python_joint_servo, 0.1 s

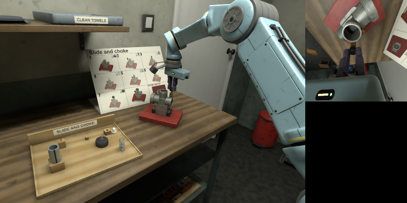R joints 24 46 11 65 -32 82 50, 659 -207 144, 0 -1 -100, 100 5 0, 15. Torso joints 510. Base. Camera 126 350 420, 69 -59 -42, -63 -77 6
arm.servo_j([0.422, 0.804, 0.185, 1.142, -0.562, 1.426, 0.879])
arm.gripper.move(0.015)
torso.move(0.510)
base.move(0.000, 0.000, 0.000)

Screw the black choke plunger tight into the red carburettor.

arm.servo_j([0.372, 0.801, 0.071, 1.138, -0.462, 1.419, 1.297])
arm.gripper.move(0.000)
